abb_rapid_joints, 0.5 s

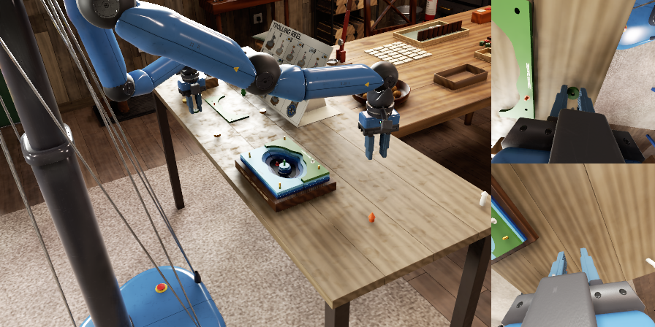R joints 12 49 36 0 -85 -84, 678 -336 123, 0 0 -100, 95 -30 0, 29. L joints 28 2 95 0 -97 -117, 405 390 36, 0 0 -100, -100 -1 0, 23. Torso joints 777. Base. Camera -68 -1200 830, 32 78 -54, 90 -43 -8
T_ROB_R: MoveAbsJ [11.5,48.9,36.3,0.2,-85.4,-84.2], vmax, fine, tool0;
T_ROB_R: g_MoveTo 29.3;
T_ROB_L: MoveAbsJ [28.2,1.9,94.6,-0.1,-96.7,-117.5], vmax, fine, tool0;
T_ROB_L: g_MoveTo 22.8;
Set_torso [776.7];
Set_base [0.0,0.0,0.0];

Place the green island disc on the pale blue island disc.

T_ROB_R: MoveAbsJ [11.5,48.9,36.2,0.2,-85.3,-84.2], vmax, fine, tool0;
T_ROB_L: MoveAbsJ [8.9,-1.4,102.0,0.2,-100.9,-98.2], vmax, fine, tool0;
T_ROB_L: g_MoveTo 0.0;
Set_base [0.1,-0.1,0.0];
